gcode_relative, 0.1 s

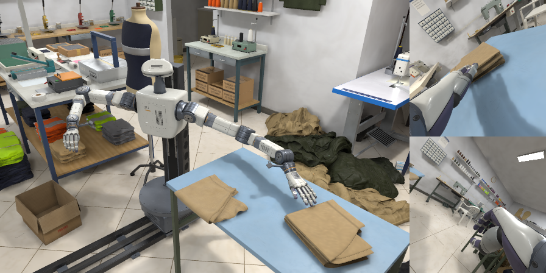R 523 -269 832, 51 43 -74, 57 48 67, 20, tips 15 29 124, 21 64 125, 4 65 125, -13 65 122, -27 67 109. L 364 906 733, 26 16 -95, -64 -71 -29, 28, tips 55 -104 75, 27 -144 97, 4 -149 106, -18 -145 97, -40 -123 85. Base. Camera 1674 1014 1725, -81 -36 -46, -40 92 0

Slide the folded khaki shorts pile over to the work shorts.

T1 G91 G1 X0.0 Y0.0 Z0.0 A0.0 B0.0 C0.0 S19.8
T2 G91 G1 X2.6 Y2.8 Z-0.3 A0.0 B0.0 C0.0 S28.9
